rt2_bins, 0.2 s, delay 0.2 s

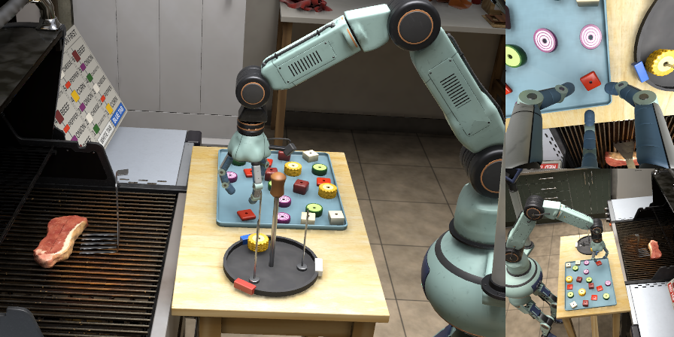R 482 165 1018, 0 0 -100, 30 95 0, 52, tips 0 -34 146, 29 17 147, -30 17 146. Base. Camera 18 1499 1832, 28 -83 -47, -94 -35 6

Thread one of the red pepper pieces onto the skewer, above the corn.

0 128 128 122 128 128 128 166 128 128 128 126 126 127 130 127 127 128 128 128
